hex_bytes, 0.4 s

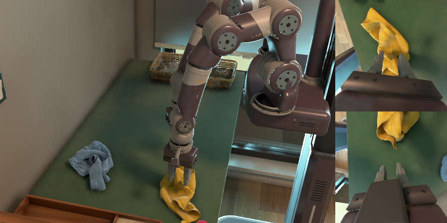R 60 849 1189, -1 100 0, -95 -1 -30, 30. L 56 885 1019, 0 100 0, -92 0 40, 40. Base. Camera 1744, 1 53 85, 100 -2 0

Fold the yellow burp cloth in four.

84C82283F8058007B9AE483D7FF7BB8027FE7F292D800800800
